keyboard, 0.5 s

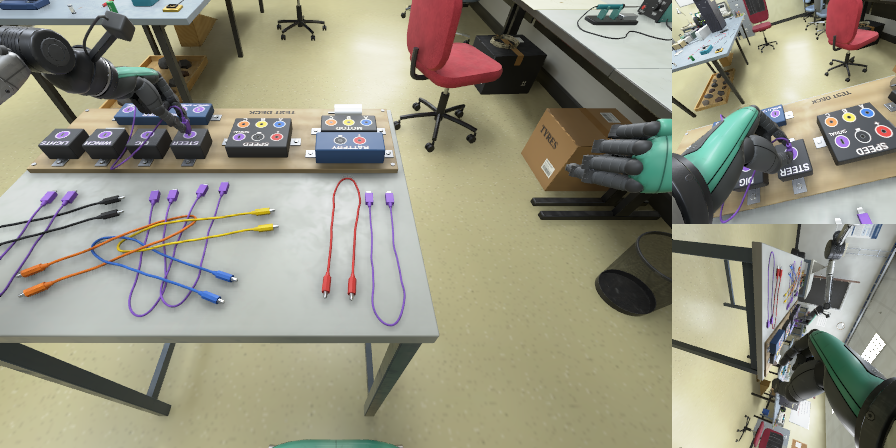R 342 265 321, -21 56 80, -97 0 -26, 12, tips 15 27 124, 15 66 125, 7 43 74, -10 40 66, -21 39 60. L -297 321 523, 39 92 7, 13 2 -99, 2, tips 12 -34 125, 16 -57 126, 7 -45 62, -10 -43 56, -22 -42 51. Base. Head 0 40. Camera 398, 0 77 64, 100 0 0

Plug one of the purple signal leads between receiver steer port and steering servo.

L> a1 f5 q1 x2 thumb -1 9 5 index -2 -10 5 middle 0 0 1
